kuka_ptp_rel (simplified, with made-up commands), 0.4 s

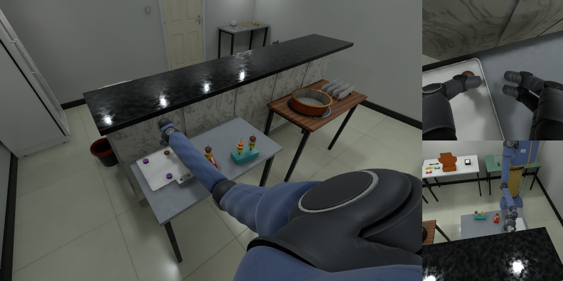R joints 33 13 -7 66 8 -79 106, 1003 -445 86, 32 -27 -91, -41 -90 13, 40, tips 0 -32 159, 15 30 160, -15 30 160. Torso joints 933. Base. Head -38 42. Camera 124 -58 955, 58 -46 -67, -62 -78 0

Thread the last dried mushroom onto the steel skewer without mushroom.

PTP_REL {A1 1.44, A2 -1.18, A3 -1.68, A4 -3.55, A5 0.73, A6 2.31, A7 0.24}
